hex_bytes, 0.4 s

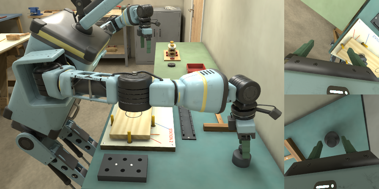R 316 503 602, 17 99 -4, -22 0 -97, 62. L 10 384 1361, -1 100 0, 28 0 -96, 110. Base. Camera 1406, -1 45 89, 100 2 0

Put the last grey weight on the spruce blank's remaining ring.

7ED80488B8008008006F0800800800800800800000800800800
